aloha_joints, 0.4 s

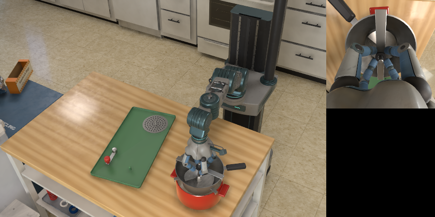R joints -29 18 48 42 11 90 43, 703 164 170, 0 0 -100, 73 -68 0, 31, tips 0 -25 157, 26 0 157, 0 25 157, -25 0 157. Torso joints 593. Base. Camera 1554 633 1359, -60 -44 -67, -54 84 -6
[-0.510, 0.316, 0.835, 0.728, 0.192, 1.576, 0.753, 0.20, 0.000, -0.025, 0.157, 0.026, 0.000, 0.157, 0.000, 0.025, 0.157, -0.025, 0.000, 0.157, 0.593, 0.000, 0.000, 0.000]

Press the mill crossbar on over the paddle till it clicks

[-0.533, 0.345, 0.851, 0.709, 0.206, 1.580, 0.733, 0.10, 0.000, -0.016, 0.153, 0.011, 0.000, 0.150, -0.003, 0.011, 0.151, -0.012, 0.000, 0.150, 0.593, 0.000, 0.000, 0.000]
